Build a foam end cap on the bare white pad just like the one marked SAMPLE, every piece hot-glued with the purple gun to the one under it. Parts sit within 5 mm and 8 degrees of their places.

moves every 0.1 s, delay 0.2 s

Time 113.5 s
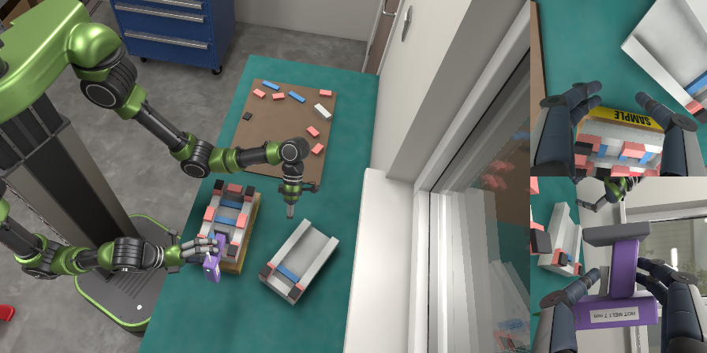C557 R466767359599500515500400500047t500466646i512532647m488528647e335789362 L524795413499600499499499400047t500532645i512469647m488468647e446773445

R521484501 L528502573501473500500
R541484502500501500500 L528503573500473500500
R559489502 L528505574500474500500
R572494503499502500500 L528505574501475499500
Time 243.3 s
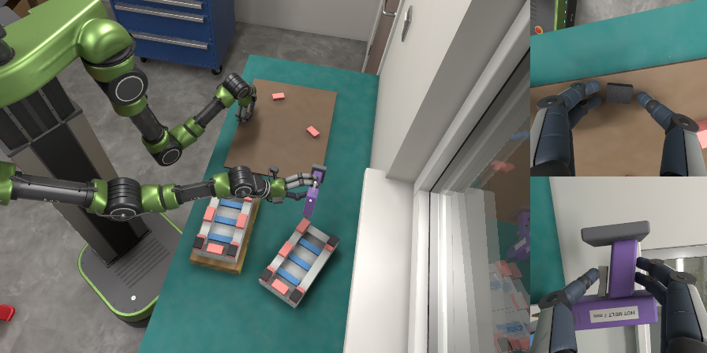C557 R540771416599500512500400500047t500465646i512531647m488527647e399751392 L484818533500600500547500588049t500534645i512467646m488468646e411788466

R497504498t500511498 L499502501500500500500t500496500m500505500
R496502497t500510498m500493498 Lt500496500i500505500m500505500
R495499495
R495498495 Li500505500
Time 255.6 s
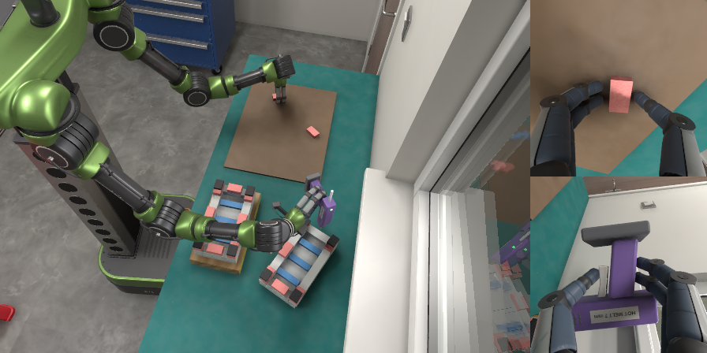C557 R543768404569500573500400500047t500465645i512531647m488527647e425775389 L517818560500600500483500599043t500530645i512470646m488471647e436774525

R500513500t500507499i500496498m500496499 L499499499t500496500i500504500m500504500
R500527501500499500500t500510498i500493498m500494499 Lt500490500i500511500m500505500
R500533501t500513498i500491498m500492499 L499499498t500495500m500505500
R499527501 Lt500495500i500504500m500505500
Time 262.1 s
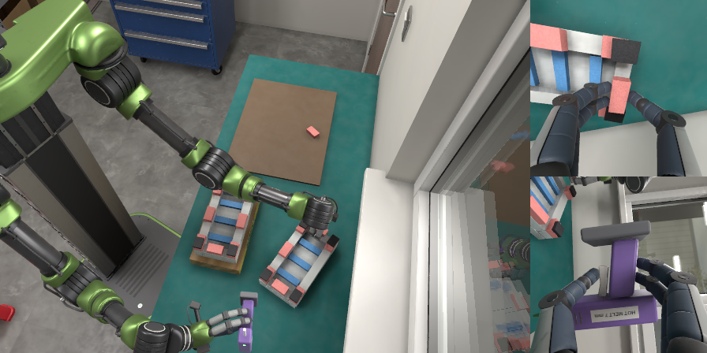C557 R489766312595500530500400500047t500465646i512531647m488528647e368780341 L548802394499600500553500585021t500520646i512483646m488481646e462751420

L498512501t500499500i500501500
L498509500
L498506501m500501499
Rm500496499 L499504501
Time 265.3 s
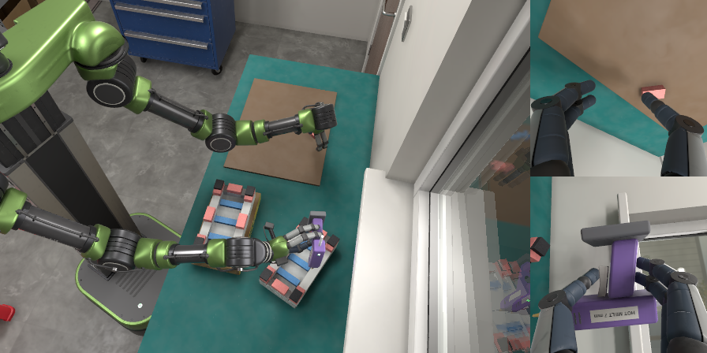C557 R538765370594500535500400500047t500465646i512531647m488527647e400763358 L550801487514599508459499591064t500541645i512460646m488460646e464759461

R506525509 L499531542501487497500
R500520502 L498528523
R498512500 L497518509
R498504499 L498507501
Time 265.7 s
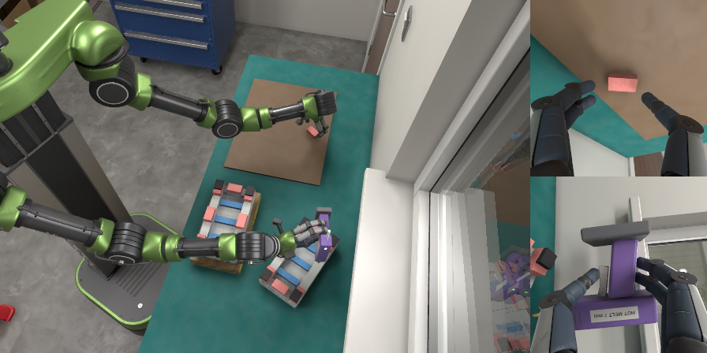C557 R544774378594500534500400500047t500465646i512531647m488527647e404759361 L551810510516598512438500579064t500541645i512460646m488460646e468754471

hold
hold
hold
hold
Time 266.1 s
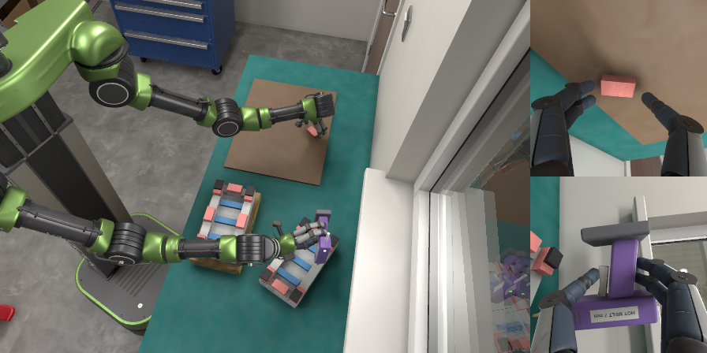C557 R544776377594500534500400500047t500465646i512531647m488527647e404759361 L551813511516598513438500578064t500541645i512460646m488460646e468753472

R498498500
R497498499 L498498499
L497498498
R497498499
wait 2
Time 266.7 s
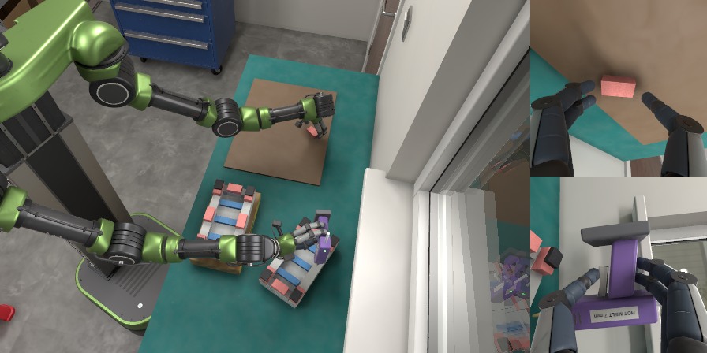C557 R544776377594500534500400500047t500465646i512531647m488527647e404759361 L551813511516598513438500578064t500541645i512460646m488460646e468753472

hold
R498503500499501500500t500509499i500496500m500495499 L499504499t500495500i500505500m500505500
R497508499t500513497i500493499m500492498 L500510499
R497510500t500513497i500492499m500491498 L499512499t500495500i500505500m500505500
R497508499 L499510499t500495500i500505500m500505500
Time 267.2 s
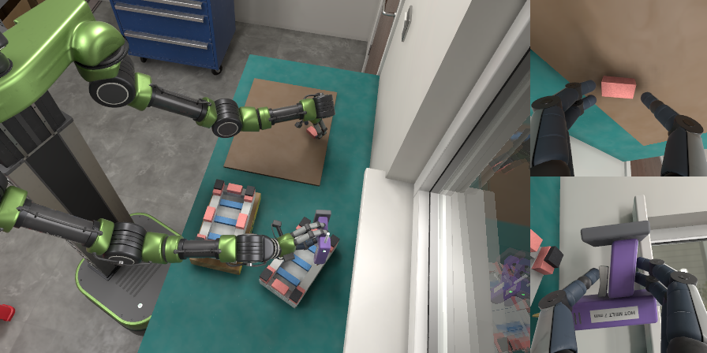C557 R543777377594500534500400500046t500466646i512531647m488527647e404759361 L551814510516598513438500578060t500539645i512462646m488462646e468753472

R496504497 L498505499t500495500i500505500m500505500
R495501495 Lt500498500i500501500m500501500
R494498493 Lt500495499i500504499m500504499
R494498494 Lt500491498i500507499m500507499
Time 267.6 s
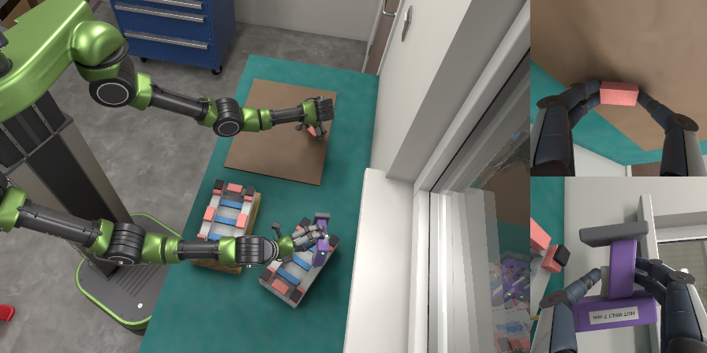C557 R543780377594501534500400501042t500468645i512529647m488525646e403760361 L551818510516598513438500578049t500533645i512467646m488468646e468752472

R495498496 Lt500490498i500509499m500508499
Li500508499
Lm500507499
Lt500494499i500506499m500505499
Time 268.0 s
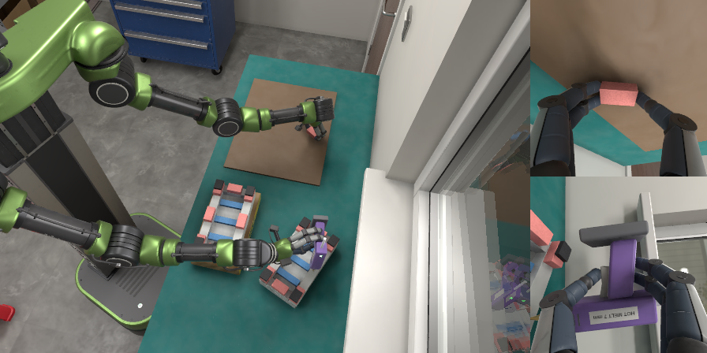C557 R541780375594501534500400501042t500468645i512529647m488525646e402761360 L551818510516598512438500578045t500530645i512469646m488469646e468753472

Lt500497500i500504500m500504500
L498498500t500499500i500502500m500502500
Rt500507499i500496499m500495499 L498492500
Rt500506499i500497499m500496499 L498483498t500498500i500503500m500503500
R498494499t500505499 L498468487500503500500
R498489499t500505499i500498499m500497499 L497458473500506500500
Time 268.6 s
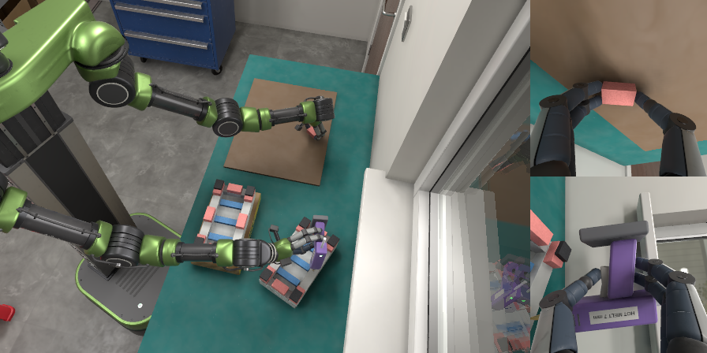C557 R542780375594501534500400501043t500468645i512529647m488525647e402761360 L551817510516598513438500578042t500530645i512470646m488471646e468753472

R497481499 L496461453500511500500
R495475499t500505500i500498500 L494471438500515500500t500498500i500501500m500501500
R487473496m500497500 L494483429500518501500t500499500
R477475493i500498500 L494489426500519501500
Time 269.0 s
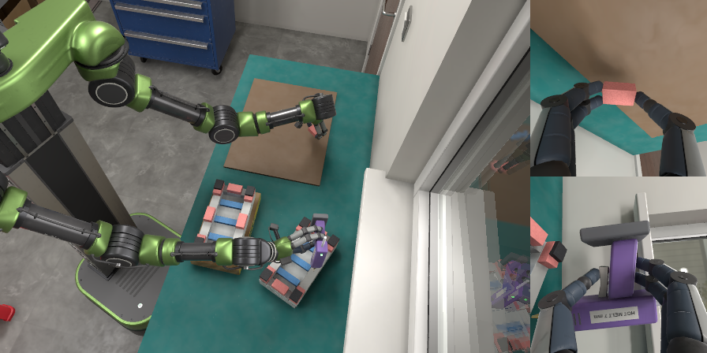C557 R541776375594500533500400500046t500466645i512530646m488526647e402761360 L550804500517598511445500583042t500530645i512471646m488472647e465757468

R468481490 L494492425500520500500
R462486489500499499500m500497499 L494493425500520500500i500501500
R458491488 L494495426500520500500t500500501i500500501m500500499
R457494487t500506499 L494495426499520500500
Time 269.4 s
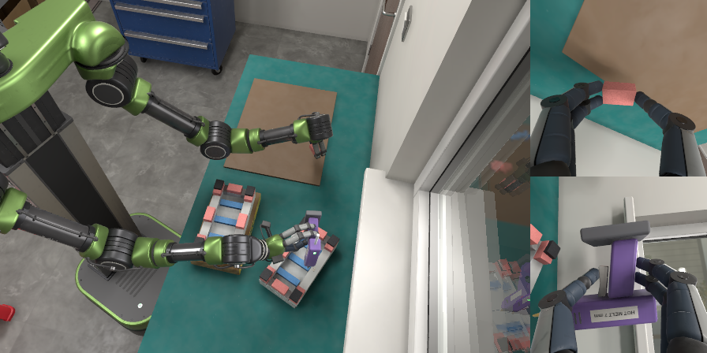C557 R534768372594501533501400501047t500465646i512531647m488527647e397766360 L549801473519598507466500594042t500530645i512471646m488471647e460763456

R457495487 L494497425499520500500i500501500
R457496487 L494497425499520500500t500500499i500500499
R456497487 L495497426500520500500
R456498487 L494498426500520500500m500500501
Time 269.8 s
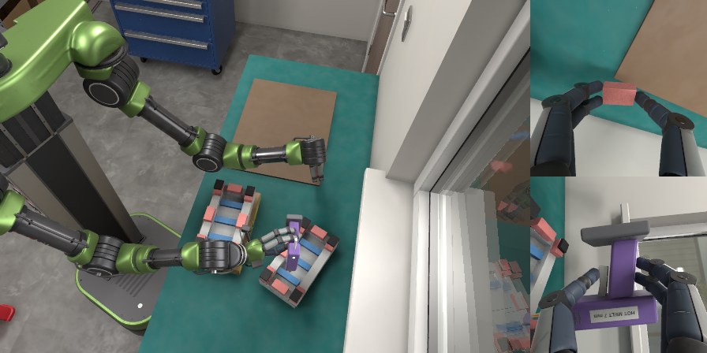C557 R519766368594500534500400501047t500465646i512531647m488527647e386774358 L547799447520598502489500599043t500531646i512471647m488471646e456766445

R456498486 L494498426500520500500t500499500i500501500
R457498487 L494499425499520500500t500497500i500502500m500502500
R457499487i500498500 L495499425499519500500t500496500i500503500
R456500487 L495500425499519500500t500497500
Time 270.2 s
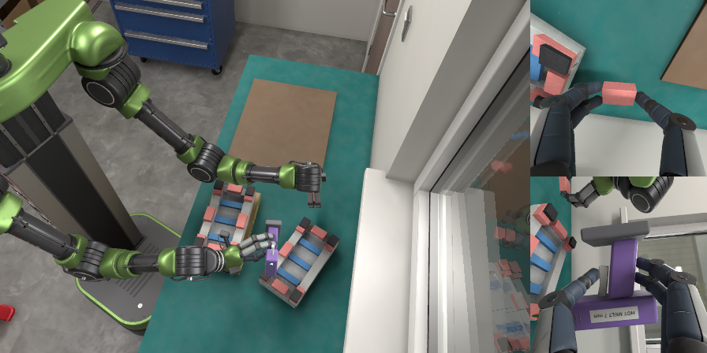C557 R504766363594500534500400501047t500465646i512531647m488527647e374781357 L546799420520598498514499599043t500531645i512470646m488471647e454766435

R456500487 L494500425499519500500t500498500i500502500
R456501487 L494500425499519499500t500499500
R457502487 L494501426499519499500i500501500m500501500
R458503488 L494504427500518499500
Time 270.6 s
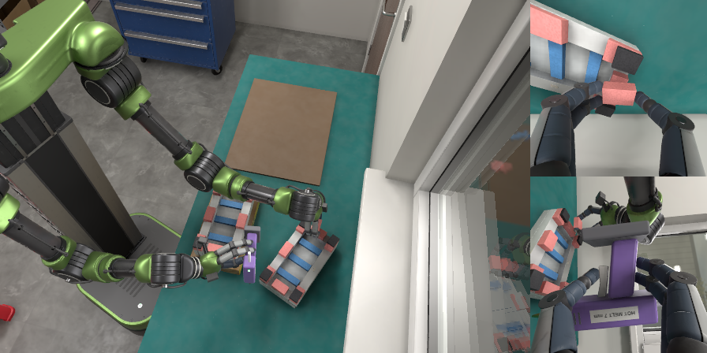C557 R489766358594500534500400501047t500465646i512531647m488527647e362785358 L544800394518598493537500593042t500530646i512471647m488471646e454762424

R461506488 L495510435500515500500t500499500
R465508490500501500500 L496516447499512500500
R476510494 L497516468499508500500
R487509498 L498513486
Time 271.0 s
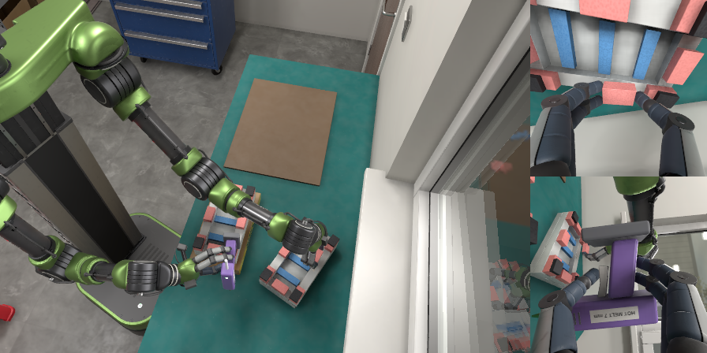C557 R474768354594500534500400500047t500465646i512531647m488527647e349788359 L543802369516598490555500583042t500530646i512471647m488471647e455754413

R495506500 L499507498
hold
hold
hold
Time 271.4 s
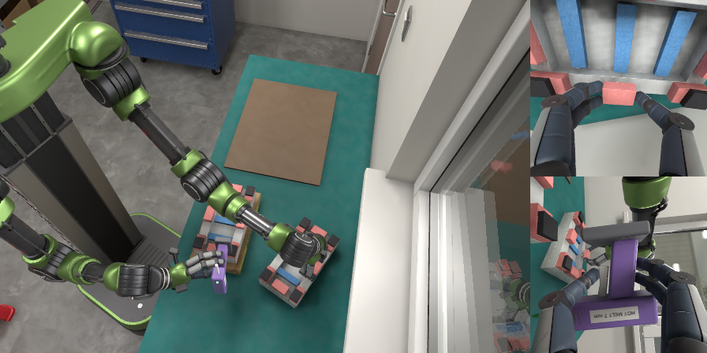C557 R469771353594500533500400500047t500465646i512531647m488527647e343789361 L542807362516598488560500580042t500530646i512471647m488471647e455750409

hold
R499499501 Lm500501500
hold
R500500502 L500499502
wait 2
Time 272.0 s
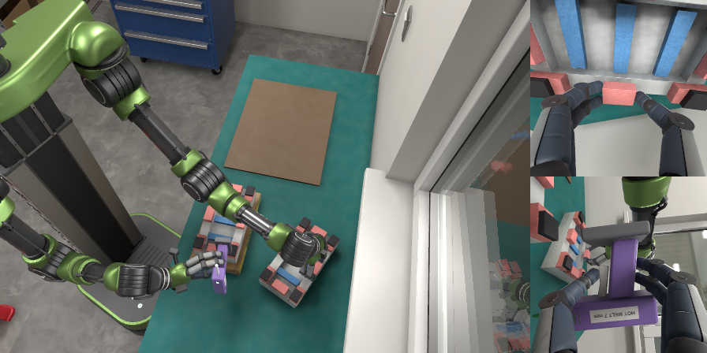C557 R469771353594500533500400500047t500465646i512531647m488527647e343789361 L543807363516598488559500580042t500530646i512471647m488471647e455751409

R500499501 L499499501
Lt500500499
hold
Lm500501500
L498501501500500499500t500499500m500499500
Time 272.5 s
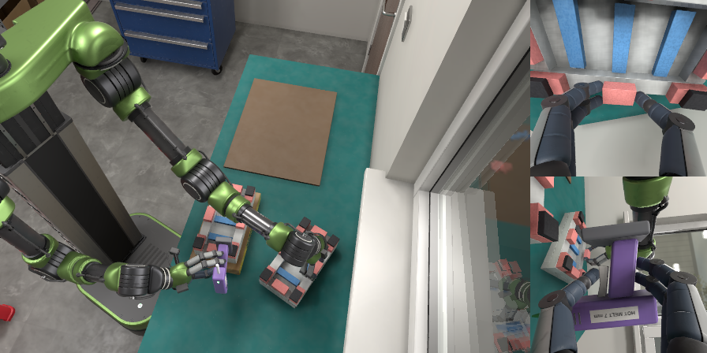C557 R470771353594500533500400500047t500465646i512531647m488527647e343789361 L543807363516598488559500580042t500530645i512471647m488471647e455751409

L497504500499501499500m500499500
L497507500m500501500
L497508500
hold
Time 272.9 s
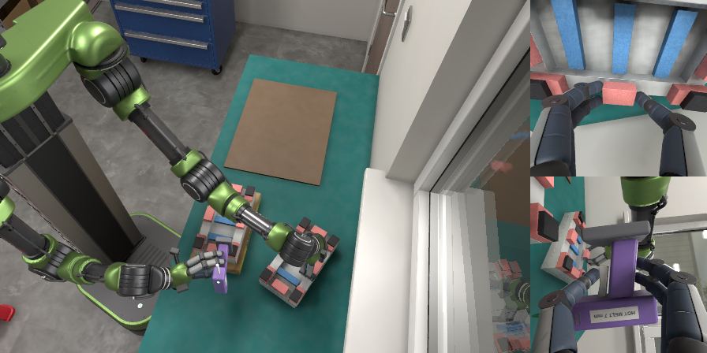C557 R470771353594500533500400500047t500465646i512531647m488527647e343789361 L543808363516598487560500580043t500531645i512471647m488471647e455751409

hold
L499501501
hold
hold
Rt500507499i500497499 Lm500500499
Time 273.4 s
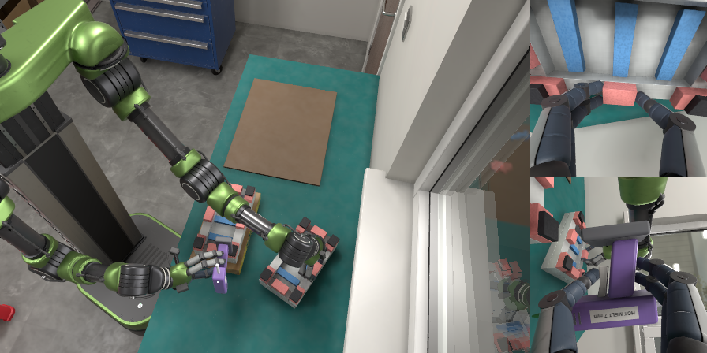C557 R470771353594500533500400500047t500465646i512531647m488527647e343789361 L542810363517598487560501580042t500531645i512471647m488471647e454752410

Ri500496499m500496499 Lt500499500m500500499
Rt500508498 Lt500501500i500499500m500499500
Lt500503500i500498500m500498501
Lt500504500i500496500m500496501
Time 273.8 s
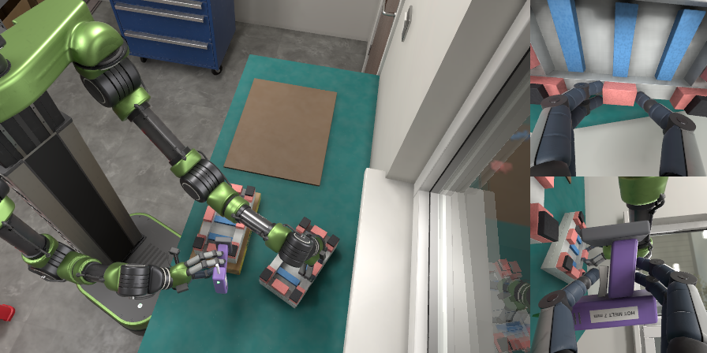C557 R470771353594500533500400500047t500465646i512530647m488527647e343789361 L542810363516598487560501580043t500531645i512471646m488471646e455752409

Rt500507499m500496499 Lt500505500i500494500m500495500
Lt500507500i500489501m500492500
Lt500505500i500488501
Li500489501
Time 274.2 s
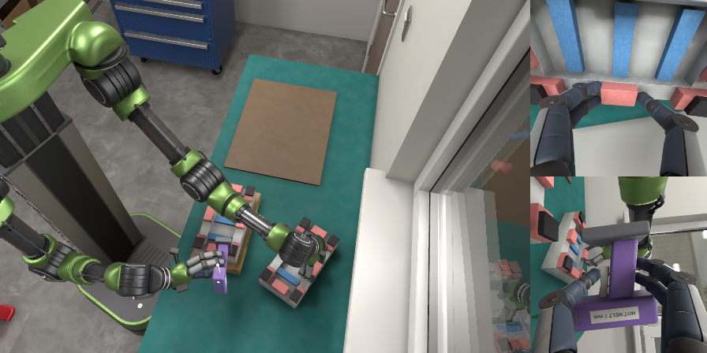C557 R470771353594500533500400500045t500466645i512530647m488527647e343789361 L542810363516598487560501580050t500535645i512469646m488467647e455752410

Li500490501
hold
hold
R500499500499499500500 L498499500
R505499500491495500500 L498493500
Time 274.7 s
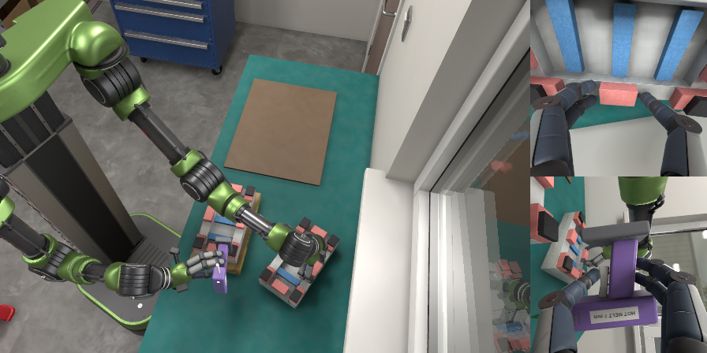C557 R470771353594500533500400500046t500466645i512530647m488527646e343789361 L542810363516598487560501580061t500539645i512460646m488462647e455752410

R512498500481489499500 L499484500
R522498500469482498500 L499467500i500502500
R529498500459477496500 L499453501i500505500
R533499500454474492500 L499443501
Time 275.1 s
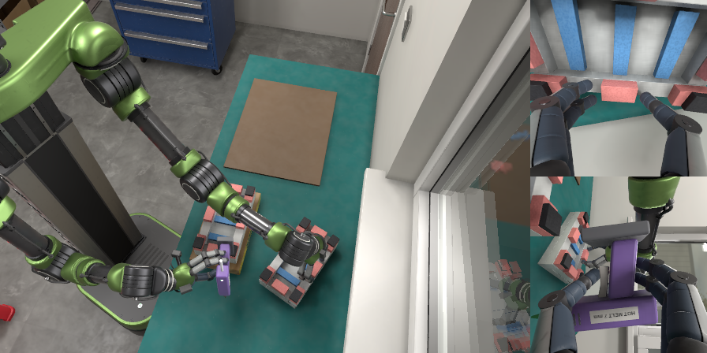C557 R473771353591505540499401514046t500466645i512530647m488527646e346788360 L542807363516598487560500580063t500539645i512456647m488462647e454752410

R533500500453473488500 L499441501
R533501500454473484500 L499451500
R533502500455473480500 L499465500
R533505501456474476500 L498481500
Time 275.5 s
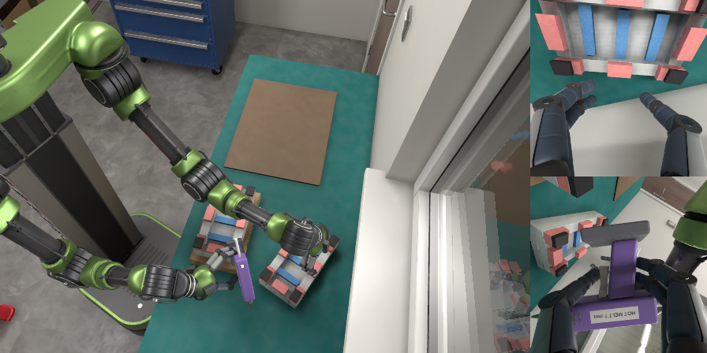C557 R484772353576524560477423560046t500466645i512530647m488527646e362785355 L542788363517598487560500580061t500539645i512460647m488462647e455751409

R532509501459474473500
R528518501466477474500
R522524500474482477500 L499499501
R513526499485489485500
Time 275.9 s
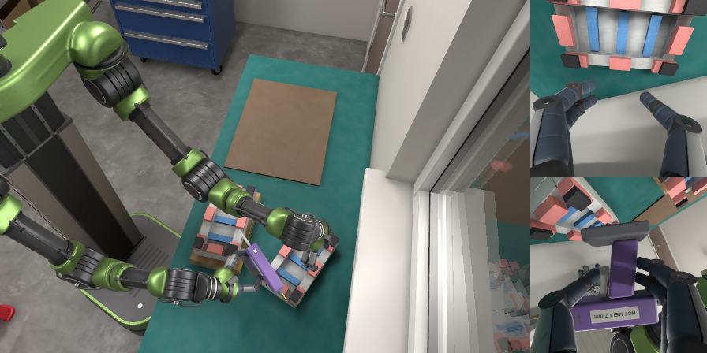C557 R495774354565536567442466574046t500466645i512531647m488527646e371781353 L542781363517598487560500580061t500539645i512461647m488462647e456748408

R505522499493496492500
R500514500
hold
hold
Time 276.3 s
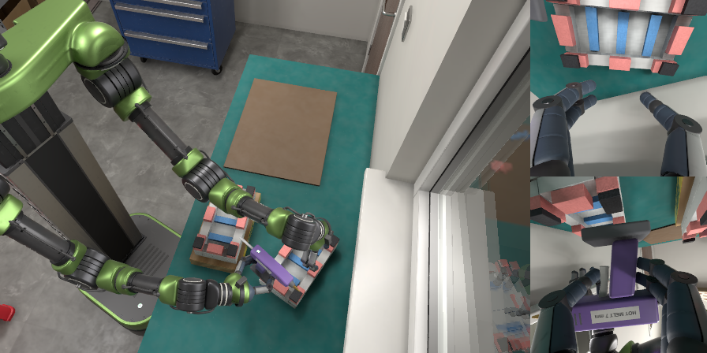C557 R501784354561540569426497567046t500466645i512531647m488527647e373780352 L542781363516598487560500580061t500539645i512461647m488462647e456748408

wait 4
R499498500
hold
hold
B500498501
B501492505
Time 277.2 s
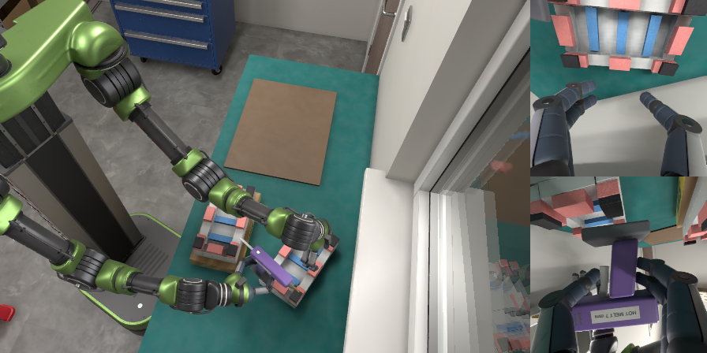C557 R501785354561539568426497568046t500466645i512531647m488527647e372781352 L542781363516598487560500580061t500539645i512461647m488462647e456748408

B502484510
B504475516
B505466521
B506458526
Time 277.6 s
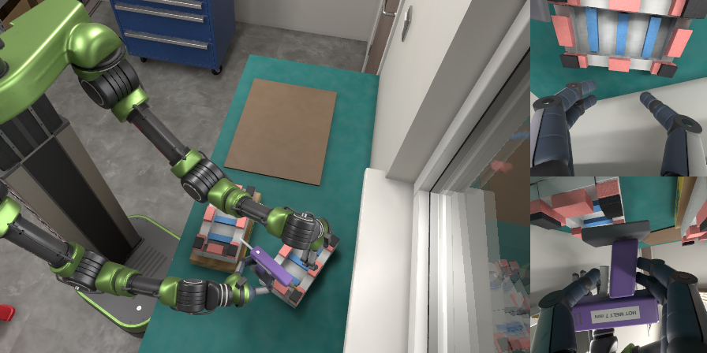C557 R501785353560540570425497566046t500466645i512531647m488528647e372781350 L542782363517598487558501581061t500539645i512461647m488462647e455748406

R498499498 B507452531
B508446535
B509440538
B510436540
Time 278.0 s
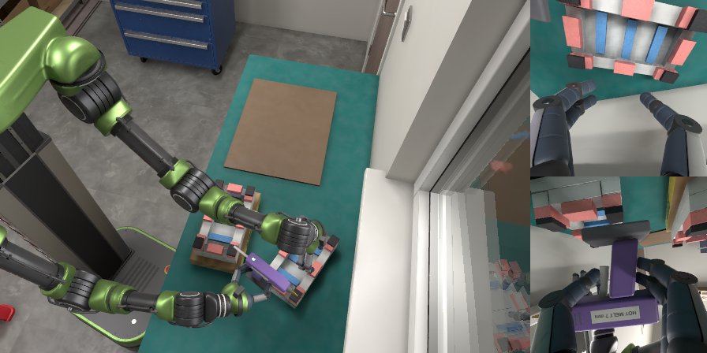C557 R498785348554539574420497560046t500466645i512531647m488528647e370781336 L538781362518598489552500586061t500539645i512461647m488462647e449748399

B511433543
B512431544
B512429545
B512430545
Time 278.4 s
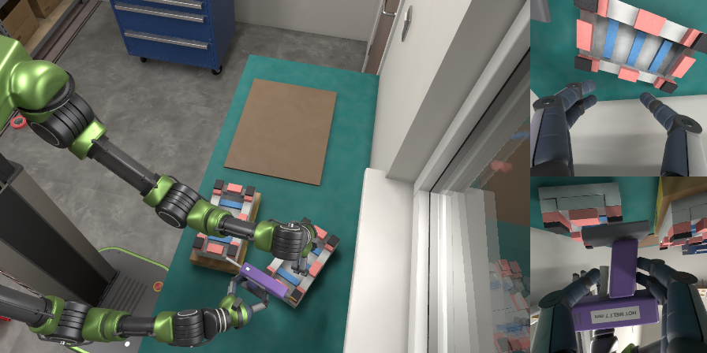C557 R494785341545539580413497550046t500466645i512531647m488528647e370781314 L533781360519598491541501591061t500539645i512461647m488462647e440748386

B511431544
B511433542
B510436541
B509441538
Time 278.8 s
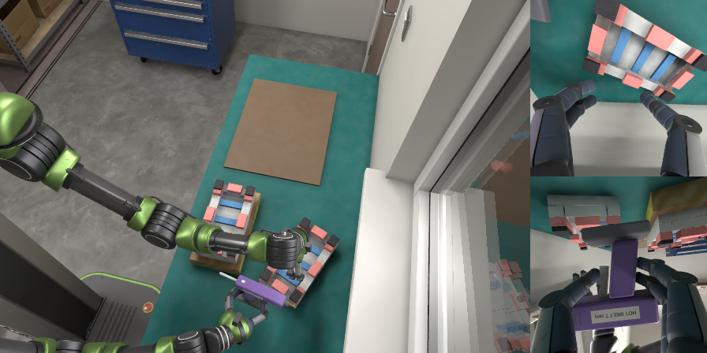C557 R492785333534539586407497538046t500466645i512531647m488528647e372781290 L528781356520598494528500596061t500539645i512461647m488462647e433748371

L499499501 B508446534
B507452530
B506459526
B505467521
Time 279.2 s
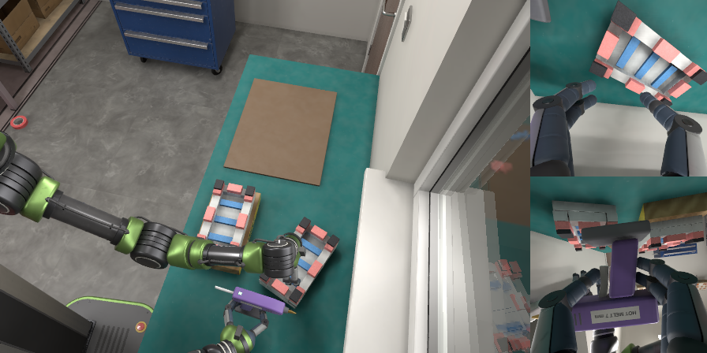C557 R491785326524539589404497527046t500466645i512531647m488528647e377781269 L524781353521598496518500598061t500539645i512461647m488462647e427748356

B504475516
B502484511
B501493505
hold
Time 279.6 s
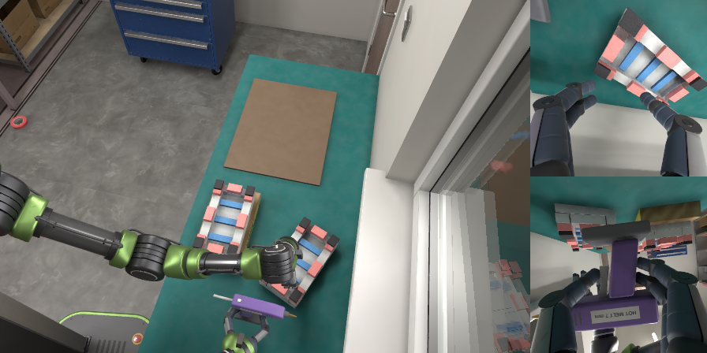C557 R491785322519539590403497522046t500466645i512531647m488528647e380781258 L522781351521598497512500599061t500539645i512461647m488462647e425748348

hold
hold
hold
hold
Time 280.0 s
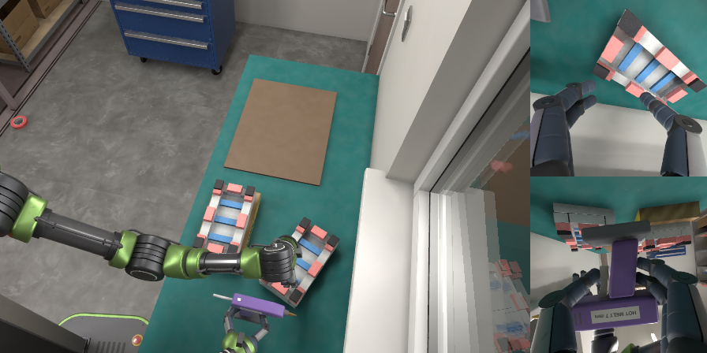C557 R491785323518539590402497521046t500466645i512531647m488528647e381781257 L522781352521598497511501599061t500539645i512461647m488462647e425748347

R498517498499500500500
R498536498
R497550498498501501500
R498550497498502501500
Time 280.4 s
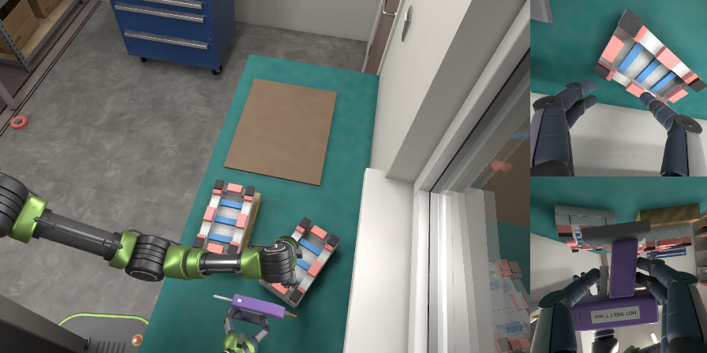C557 R491788322518540590402497521046t500466645i512531647m488528647e381781257 L522781351521598497511500599061t500539645i512461647m488462647e425748347

R498542498
R498532498
R499520499
R499513499
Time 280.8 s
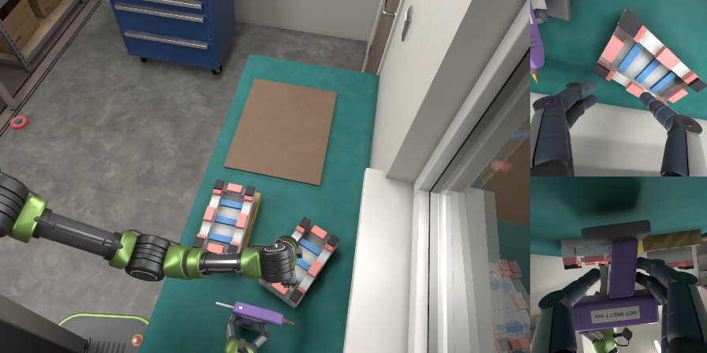C557 R491805322519542589403496523046t500466645i512531647m488528647e378782256 L522781352521598497511500599061t500539645i512461647m488462647e425748347

R499507500
R499502500
hold
hold
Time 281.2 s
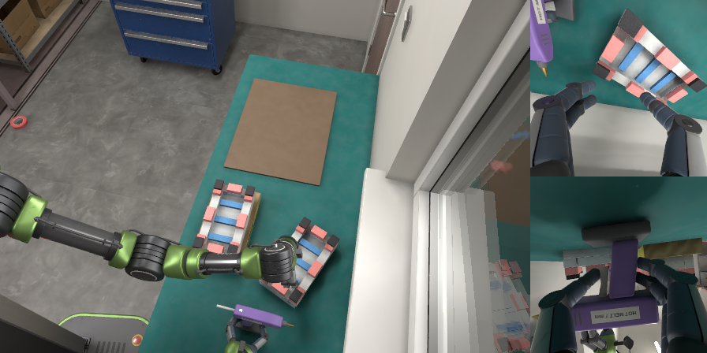C557 R491810322519542589403497523046t500466645i512531647m488528647e378782256 L522781352521598497511500599061t500539645i512461647m488462647e425748347

Rt500503500i500497500m500497500
Rt500499500i500499500m500499500
Rt500499500i500502500m500502500
Rt500498500i500503500m500503500
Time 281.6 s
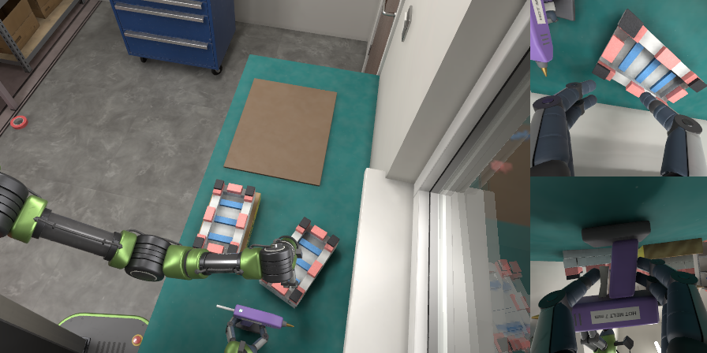C557 R491810322519542589403496523046t500466645i512531647m488528647e378782256 L522781352521598497511500599061t500539645i512461647m488462647e425748347

Rt500498500i500504500m500504500
Rt500494500i500508500m500511500
Rt500487500i500512500m500515500
Rt500490500
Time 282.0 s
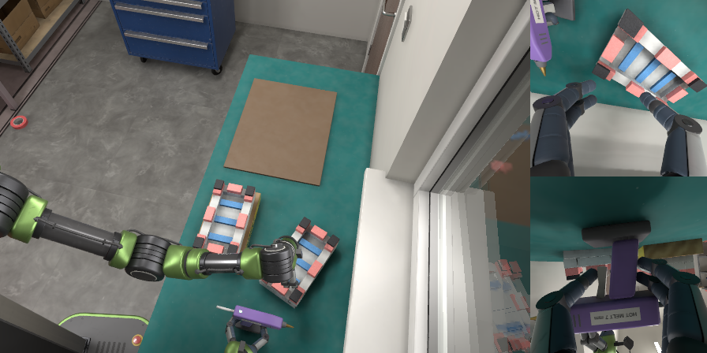C557 R491810322519542589403496523055t500462645i512535647m488531647e378782256 L522781352521598497511500599061t500539645i512461647m488462647e425748347

Rt500496500
hold
R498497496
R496493488t500501500
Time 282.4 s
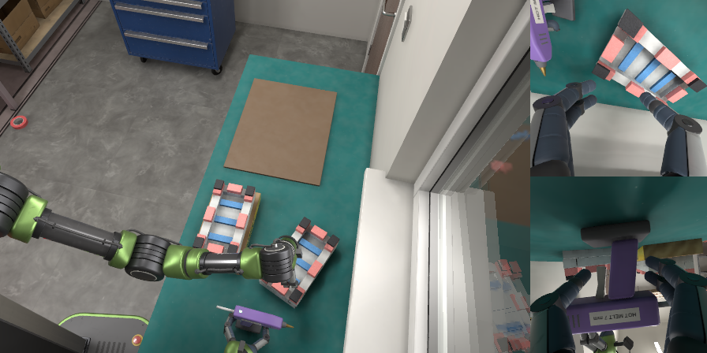C557 R491810322519542589403496523076t500452645i512545647m488545647e378782256 L522781352521598497511500599061t500539645i512461647m488462647e425748347

R494488476
R492483465
R490476460
R490466461
